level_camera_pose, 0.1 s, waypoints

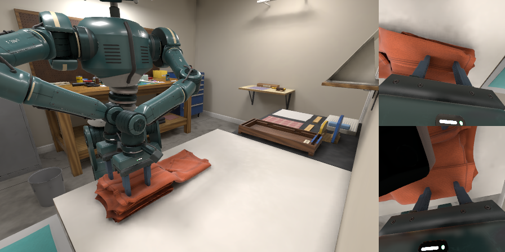R -234 371 530, 0 100 -1, -71 -1 -71, 56. L -152 371 454, 0 100 0, -71 0 -71, 56. Base. Camera 430, 1 35 94, 100 -1 0
R441593383500600499429499429056 L462593364500600500429500429056 B500500500

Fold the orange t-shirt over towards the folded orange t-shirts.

R443593384501600500429500429056 L463593364500600500430501429056
